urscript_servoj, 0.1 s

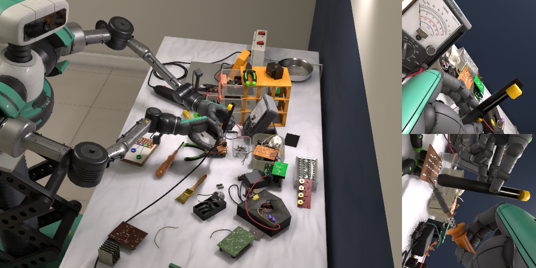R joints 88 11 -94 86 -5 -68 22, 673 55 106, 80 -48 -36, 55 83 11, 12, tips 21 39 122, 21 69 127, 4 63 127, -13 52 120, -27 57 109. L joints 88 58 -100 87 67 17 117, 680 167 116, 31 -95 3, -92 -29 28, 17, tips 15 -30 124, 24 -62 125, 6 -61 125, -10 -42 60, -22 -40 55. Torso joints 153. Base. Camera 787 -1329 1181, -10 80 -59, 99 15 4
servoj([1.5285, 0.1970, -1.6392, 1.4992, -0.0911, -1.1935, 0.3819]) # right
rq_move(224) # right
set_thumb([0.021, 0.039, 0.122]) # right
set_index([0.021, 0.069, 0.127]) # right
set_middle([0.004, 0.063, 0.127]) # right
set_ring([-0.013, 0.052, 0.120]) # right
set_little([-0.027, 0.057, 0.109]) # right
servoj([1.5330, 1.0054, -1.7502, 1.5167, 1.1728, 0.2942, 2.0501]) # left
rq_move(211) # left
set_thumb([0.015, -0.030, 0.124]) # left
set_index([0.024, -0.062, 0.125]) # left
set_middle([0.006, -0.061, 0.125]) # left
set_ring([-0.010, -0.042, 0.060]) # left
set_little([-0.022, -0.040, 0.055]) # left
set_torso([0.153])
set_base([0.000, 0.000, 0.0000])

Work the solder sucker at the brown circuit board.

servoj([1.5510, 0.2706, -1.6267, 1.5920, -0.0679, -1.2043, 0.3639]) # right
rq_move(254) # right
set_thumb([0.019, 0.057, 0.114]) # right
set_index([0.020, 0.051, 0.122]) # right
set_middle([0.004, 0.059, 0.125]) # right
servoj([1.5299, 1.0049, -1.7475, 1.5178, 1.1760, 0.2928, 2.0446]) # left
rq_move(251) # left
set_thumb([0.016, -0.034, 0.123]) # left
set_index([0.023, -0.060, 0.125]) # left
set_middle([0.006, -0.059, 0.124]) # left
set_ring([-0.010, -0.041, 0.060]) # left
set_little([-0.021, -0.040, 0.055]) # left
